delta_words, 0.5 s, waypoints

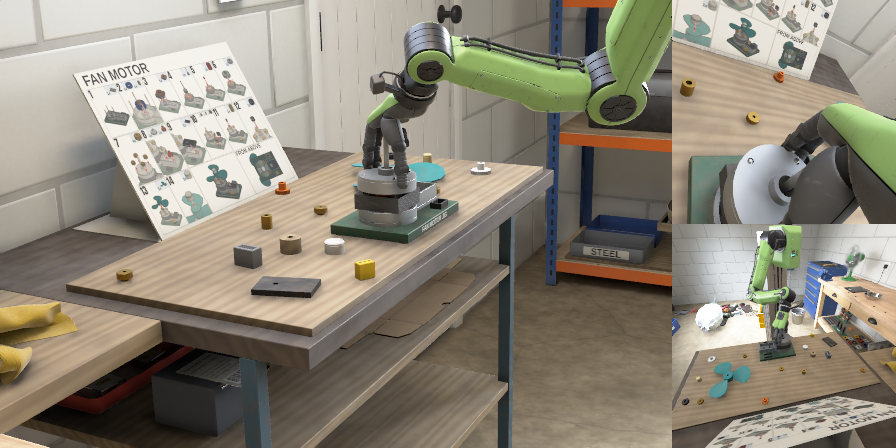R 66 387 1548, 0 100 -1, -42 0 91, 85, tips 16 -2 125, 24 99 126, 6 98 126, -10 43 56. Base. Camera 491, -1 29 96, 100 4 0

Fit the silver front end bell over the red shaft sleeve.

R right 1 down 5 close 14t499507501i500497501m500495500r500500500 B500500500
